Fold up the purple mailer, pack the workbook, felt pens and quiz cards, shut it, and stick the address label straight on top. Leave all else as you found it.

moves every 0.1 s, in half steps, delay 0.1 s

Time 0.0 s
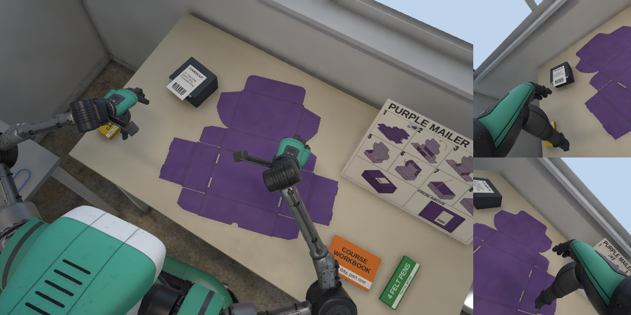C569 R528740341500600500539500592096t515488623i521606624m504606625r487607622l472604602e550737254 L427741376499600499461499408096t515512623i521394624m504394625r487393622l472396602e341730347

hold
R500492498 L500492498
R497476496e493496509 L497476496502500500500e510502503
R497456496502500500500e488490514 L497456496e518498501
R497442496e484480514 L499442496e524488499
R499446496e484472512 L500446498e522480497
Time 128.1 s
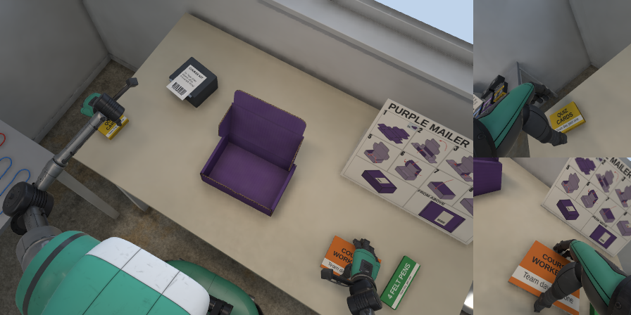C569 R578793284492599509550497587096t515483621i521610622m504612624r488603621l472602604e566703186 L395777397499600501579502438083t515502624i521405626m504405626r487404622l473403606e361749318

Rt500504502m500493502r500502500l500496502
Rl500495502
Rm500493501l500495502
R500506498l500495502
Rl500494501
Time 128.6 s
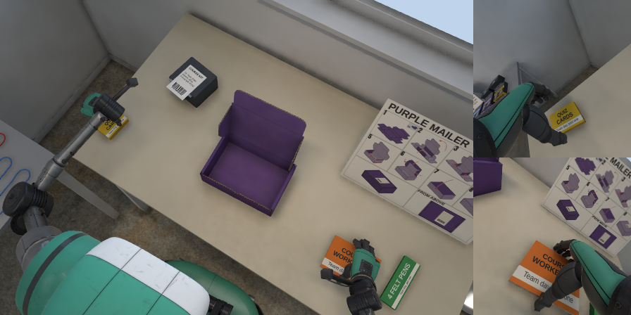C569 R578793284492599509550497587096t515485622i521610622m504609624r488606621l473591609e565703186 L395777397499600501579502438083t515502624i521405626m504405626r487404622l473403606e361749318

Rt500503501m500495501l500496500
Rl500497500
Rm499500500l499501499
Rt500508502i500497501r500499500l498519492
Rt500513504i500494502m500498501r500498501
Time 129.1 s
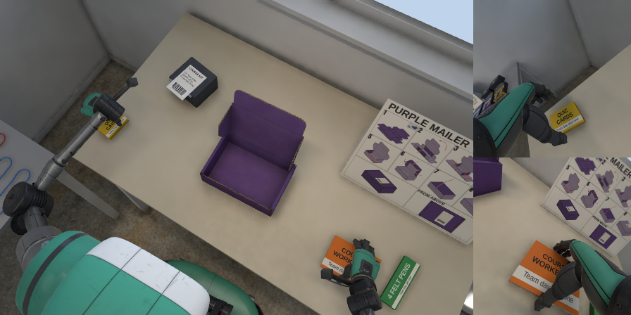C569 R578793284491599509550497587096t515485622i521610622m504609624r488606621l474583611e565703186 L395777397499600501579502438083t515502624i521405626m504405626r487404622l473403606e361749318

Rt500517504i500492502m500496501r500497501
Rt500519504i500492503m500493502l499506497
Rm500492502r500498501
Ri500493503
R500506500i500491503r500497501
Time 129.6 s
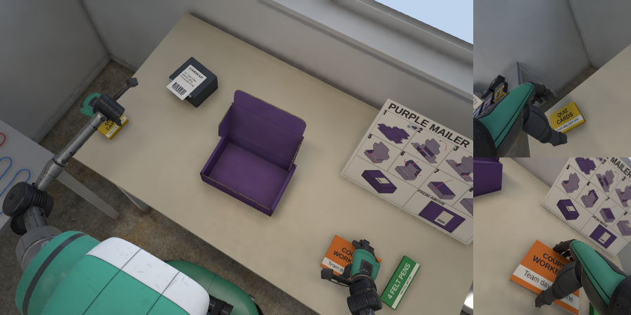C569 R578793284491599508550497587096t515490623i521607623m504608624r487606622l473598605e565703186 L395777397499600501579502438083t515502624i521405626m504405626r487404622l473403606e361749318

Rl499502499
hold
R500500500500500500500
R500496500
R500490500498500502500
R500478500
R500466500
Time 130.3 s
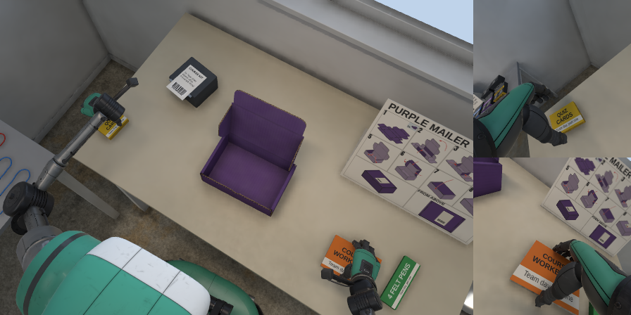C569 R578792284490599508550498587096t515490624i521606624m504606625r487606622l472598606e565701185 L395777397499600501579502438083t515502624i521405626m504405626r487404622l473403606e361749318

R500472500
R500484500
R500496500
hold
hold
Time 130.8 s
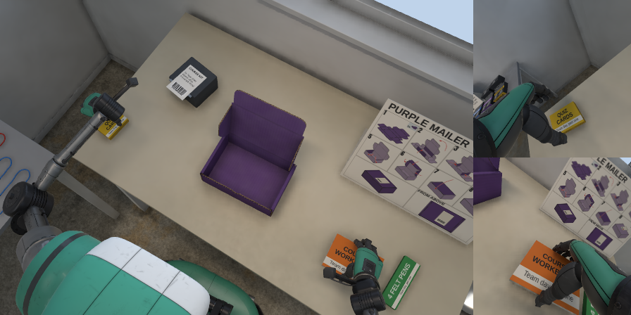C569 R578787284490599508550498587096t515490624i521606624m504606625r487606622l472598605e564699185 L395777397499600501579502438083t515502624i521405626m504405626r487404622l473403606e361749318

R493494507
R484488516
R468478531
R452468543
R437458556
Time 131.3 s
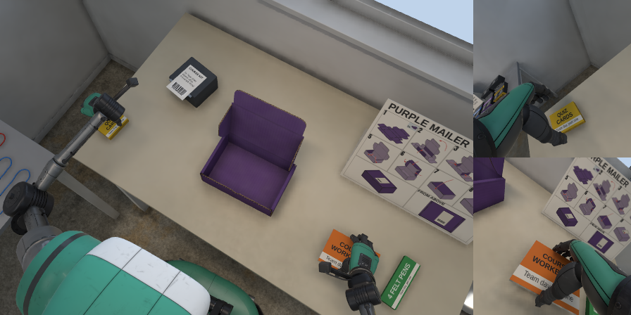C569 R573784288490599508550498587096t515490624i521606624m504606625r487606622l472599605e565701185 L395777397499600501579502438083t515502624i521405626m504405626r487404622l473403606e361749318

R426454561
R420454562
R418456560
R416458559
R413462557502500502500
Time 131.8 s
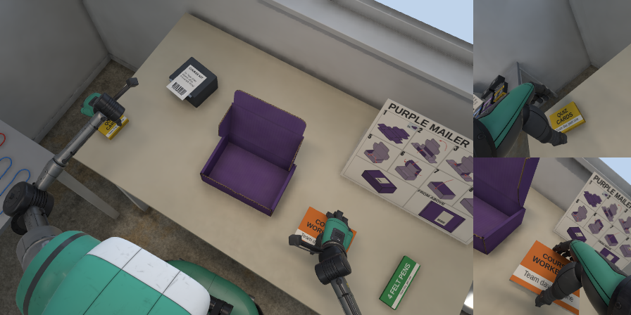C569 R554774302491599507550498587096t515490624i521606624m504606625r487606622l472599605e570714194 L395777397499600501579502438083t515502624i521405626m504405626r487404622l473403606e361749318

R411466555
R409470556e503576603
R407474556498500500500e493570618
R407478556e484562624
R405484556e472552625
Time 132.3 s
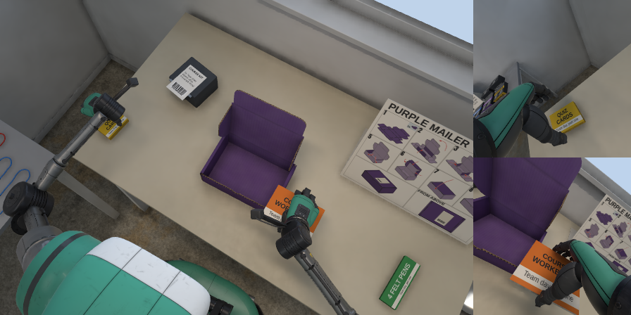C569 R532766316490599507550499587096t515490624i521606624m504606625r487606622l472599605e571734218 L395777397499600501579502438083t515502624i521405626m504405626r487404622l473403606e361749318

R405488556
R408492562
R412500565500498498500t499516504m500496501r501496501
R426508575
R443512583
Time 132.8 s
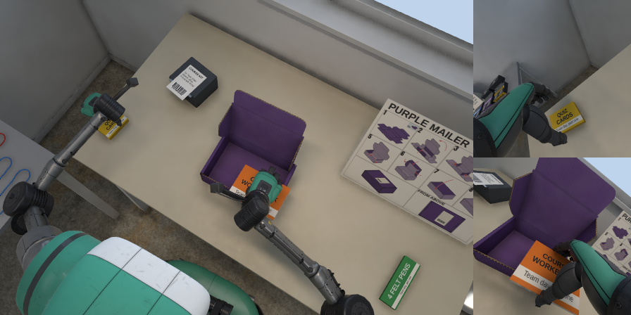C569 R509765331491599507549499587096t515490624i521606624m504606625r488606622l472599605e561745248 L395777397499600501579502438083t515502624i521405626m504405626r487404622l473403606e361749318

R474514585e460496562
R499514577502498502500
R514508557
R513506534
R510500515
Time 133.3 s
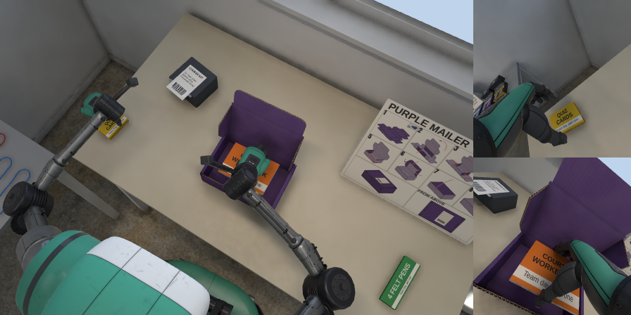C569 R504768350490599507549499587096t515490624i521606624m504607625r488606622l472599605e551745263 L395777397499600501579502438083t515502624i521405626m504405626r487404622l473403606e361749318

R505500505
hold
hold
hold
R502522498
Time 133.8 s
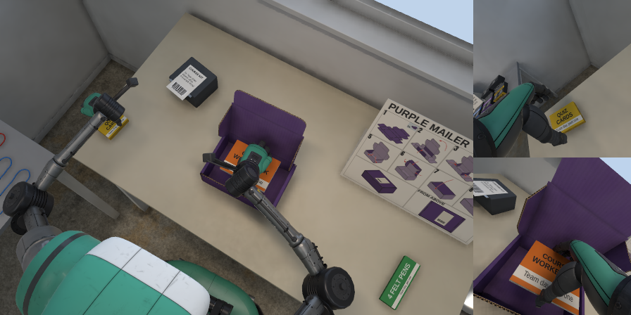C569 R505768351490599507549498587096t515490624i521606624m504607625r488606622l472599605e551745263 L395777397499600501579502438083t515502624i521405626m504405626r487404622l473403606e361749318

R501548496
R501564496
R502562498
R502564498e498518486
R500562498e498516488
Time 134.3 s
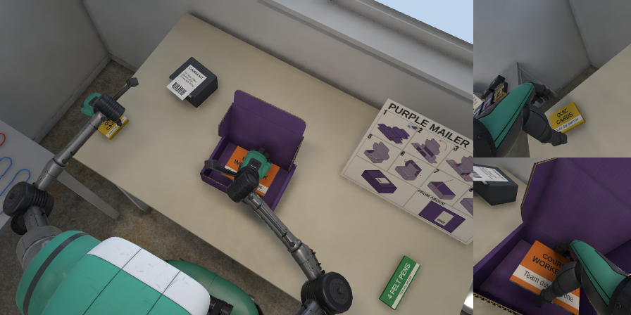C569 R506781351490599507549499587096t515490624i521606624m504607625r488606622l472599605e551749260 L395777397499600501579502438083t515502624i521405626m504405626r487404622l473403606e361749318

R500552498
R500538498
R500526498
R500518500
R500510500
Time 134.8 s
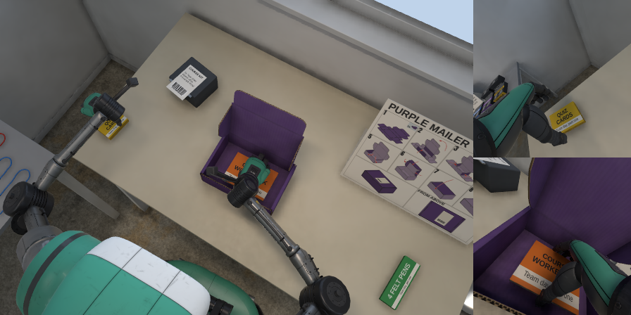C569 R506792351490599508549498587096t515490624i521606624m504606625r488606622l472599605e550753257 L395777397499600501579502438083t515502624i521405626m504405626r487404622l473403606e361749318

hold
R500506500
hold
hold
R500500500500500500500
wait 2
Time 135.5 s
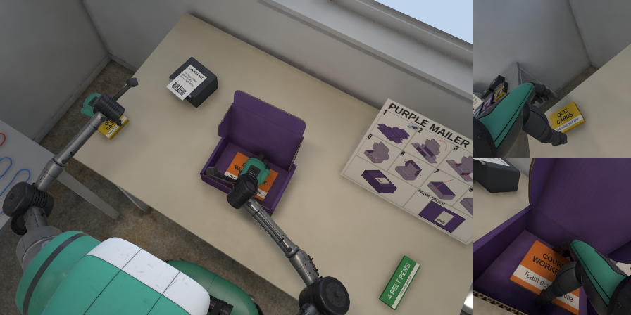C569 R506792351490599509549497587096t515489623i521606624m504606625r488606622l472599605e550753257 L395777397499600501579502438083t515502624i521405626m504405626r487404622l473403606e361749318

hold
R500498500
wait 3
R500500500t500512503i499494502m500498500r500497501
Rt500503501i500498501m500499500r500499500l500501500
Rt500499500i500501500m500501500r500501500
Rt500499500i500502499m500501500r500501499l500501499
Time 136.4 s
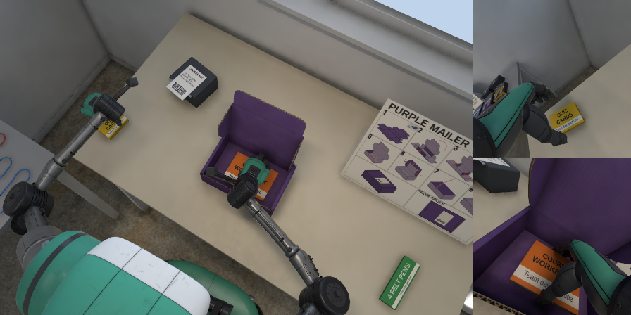C569 R506792351490599509549497587096t515489623i521607624m504607625r488606622l472599605e550753257 L395777397499600501579502438083t515502624i521405626m504405626r487404622l473403606e361749318

Rt500498500m500502499r500502499l500502499
Rt500498499i500505497m500503498r500503498
Rt500493497i500506496m500504497r500505498l500503498
Rt500496498i500504497m500502499r500503498l501505497
Ri500507495m500503499l500506496
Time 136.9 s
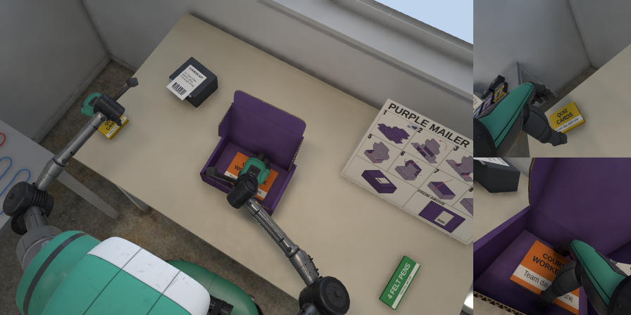C569 R506792351490599508549497587096t515483621i521609623m504610623r487611620l472602603e550753257 L395777397499600501579502438083t515502624i521405626m504405626r487404622l473403606e361749318

Ri500502498l500506496
Ri500503497l499503498
Ri500499500l499502499
Ri500499501l499502498
Rm499502499l500502499
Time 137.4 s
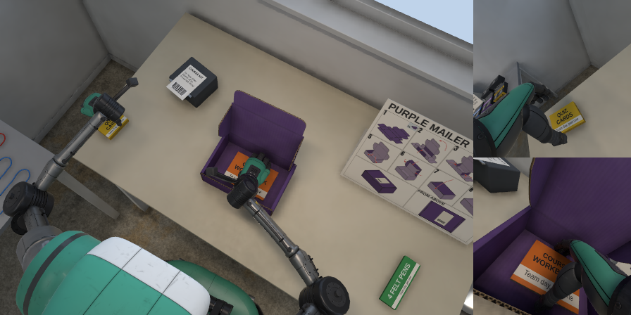C569 R506792351490599508549497587096t515483621i521612620m504611623r487611619l472608600e550753257 L395777397499600501579502438083t515502624i521405626m504405626r487404622l473403606e361749318

hold
hold
hold
Rm500501500
R500492500
R500464500498500500500
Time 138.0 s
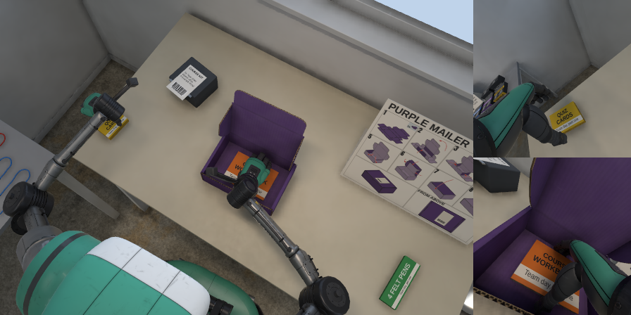C569 R506792351490599508549497587096t515482620i521611621m504612622r487611619l472609599e550753257 L395777397499600501579502438083t515502624i521405626m504405626r487404622l473403606e361749318

R500432500
R500412500498500500500
R501412494498498500500m501499500
R501426467498490500500e525472494
R505444439498480500500m500499500e541476464
